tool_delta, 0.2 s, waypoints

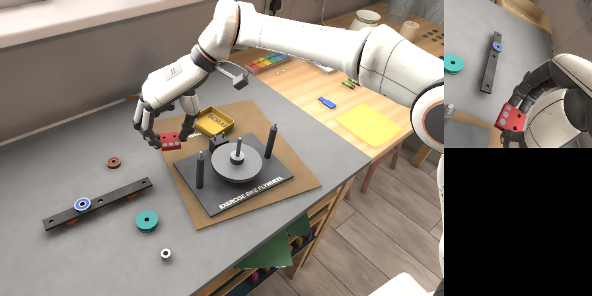R -84 544 577, -2 100 1, -96 -2 -29, 40, tips 22 35 177, 34 96 178, 9 96 178, -15 61 80, -31 59 72. Base. Camera 641, 5 70 71, 100 -7 0

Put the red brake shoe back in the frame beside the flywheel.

R500445489501502487485t501517496i499492498m500491497r499501500l501500500 B500500500
